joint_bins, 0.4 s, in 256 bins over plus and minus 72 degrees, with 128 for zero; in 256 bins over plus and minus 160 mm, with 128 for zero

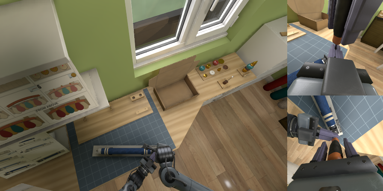R joints -14 24 -62 117 57 -88 110, 172 -91 162, 0 0 -100, 98 -20 0, 54. L joints -24 8 -55 66 18 34 -3, 171 -90 96, 73 -65 -20, -67 -74 -1, 5. Torso joints 721. Base. Head 0 69. Camera 216 0 988, 36 0 -93, 0 -100 0

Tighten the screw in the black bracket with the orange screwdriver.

123 129 135 129 109 129 98 107 128 128 128 128 128 128 128 0 128 128 128 128 128 128
